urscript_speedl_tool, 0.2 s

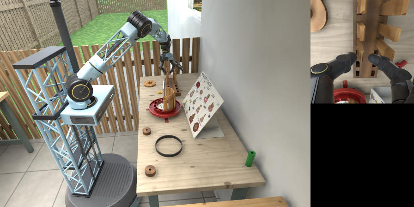R 73 672 1551, 7 100 0, 100 -7 5, 22, tips 0 -23 176, 30 124 157, 0 22 178, -30 125 157. Base. Camera 829, -3 54 84, 100 6 0

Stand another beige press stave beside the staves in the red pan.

speedl(in_tool([-0.004, -0.001, 0.042, 0.00, 0.00, 0.00]), a=5)
rq_move(231)
set_thumb([0.000, 0.012, 0.000])
set_index([0.000, 0.000, 0.000])
set_middle([0.000, -0.005, 0.000])
set_ring([0.000, 0.000, 0.000])
set_base([0.000, 0.000, 0.00])
